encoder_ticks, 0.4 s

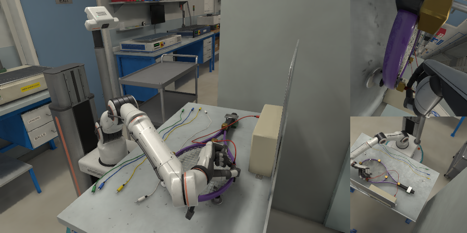R joints 30 47 61 18 138 116, 729 -75 86, 67 69 -29, -71 70 3, 0, tips 21 54 154, 26 78 158, 9 64 89, -14 61 79, -31 60 72. Torso joints 288. Base. Camera 869 -755 619, -43 79 -44, 89 46 -5
2386,2584,2741,2250,3615,3364,0,21,54,154,26,78,158,9,64,89,-14,61,79,-31,60,72,288,0,0,2048

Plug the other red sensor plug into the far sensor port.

2384,2584,2735,2250,3618,3368,0,21,51,154,26,80,158,9,64,89,-14,61,79,-30,59,72,288,0,0,2048
